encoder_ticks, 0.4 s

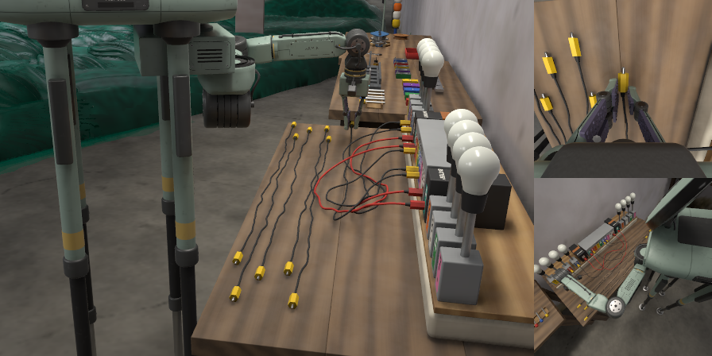R joints -82 98 83 99 -93 -95 -80, 674 291 56, 5 9 -100, 88 -47 0, 14. Torso joints 591. Base. Camera -55 -1389 588, 25 90 -37, 97 -26 2
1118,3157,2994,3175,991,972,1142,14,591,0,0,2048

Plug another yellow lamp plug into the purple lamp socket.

1129,3166,2959,3166,972,955,1327,0,591,0,0,2048
